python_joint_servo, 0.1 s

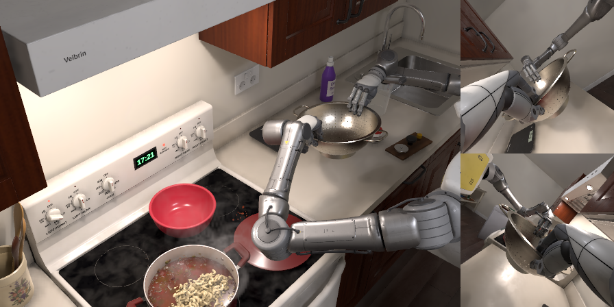R joints 51 73 -50 83 -29 71 96, 586 -265 245, -1 50 -87, -1 87 50, 0, tips 17 42 133, 25 55 135, 6 55 135, -12 56 131. L joints 57 44 -35 112 104 -56 -25, 587 -12 245, 0 -49 -87, 0 87 -49, 0, tips 17 -43 133, 25 -55 136, 5 -55 136, -11 -58 131. Torso joints 791. Base. Camera -188 1194 1248, 56 -57 -60, -72 -69 -1
right.servo_j([0.898, 1.270, -0.869, 1.457, -0.508, 1.247, 1.675])
right.gripper.move(0.000)
right.move_thumb(0.017, 0.042, 0.133)
right.move_index(0.025, 0.055, 0.135)
right.move_middle(0.006, 0.055, 0.135)
right.move_ring(-0.012, 0.056, 0.131)
left.servo_j([0.995, 0.771, -0.613, 1.950, 1.818, -0.971, -0.429])
left.gripper.move(0.000)
left.move_thumb(0.017, -0.043, 0.133)
left.move_index(0.025, -0.055, 0.136)
left.move_middle(0.005, -0.055, 0.136)
left.move_ring(-0.011, -0.058, 0.131)
torso.move(0.791)
base.move(0.000, 0.000, 0.000)

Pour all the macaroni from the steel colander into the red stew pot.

right.servo_j([0.892, 1.275, -0.865, 1.460, -0.504, 1.242, 1.674])
right.move_thumb(0.014, 0.083, 0.109)
right.move_index(0.019, 0.032, 0.123)
right.move_middle(0.005, 0.040, 0.126)
right.move_ring(-0.011, 0.046, 0.127)
left.servo_j([0.992, 0.770, -0.610, 1.953, 1.818, -0.965, -0.429])
left.move_thumb(0.024, -0.089, 0.104)
left.move_index(0.017, -0.025, 0.120)
left.move_middle(0.006, -0.039, 0.127)
left.move_ring(-0.011, -0.052, 0.129)
